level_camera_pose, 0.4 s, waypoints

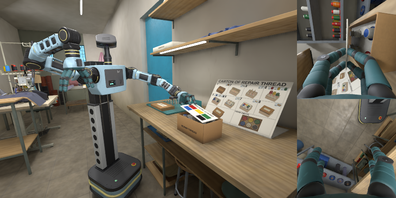R -339 59 643, 0 100 0, 55 0 83, 112, tips 19 -66 131, 19 66 131, -19 66 131, -19 -66 131. L 249 208 785, 31 22 -92, -11 97 20, 0, tips 19 6 130, 19 -6 131, -19 -6 130, -19 6 130. Base. Camera 354, -1 20 98, 100 5 0
R415515411500600500555500583112t500500500i500500500m500500500r500500500 L562552446531522408489597520000t500500500i500500500m500500500r500500500 B500500500

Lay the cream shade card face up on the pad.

L562554446531531410486595528005t500506500i500495500m500495500r500506500
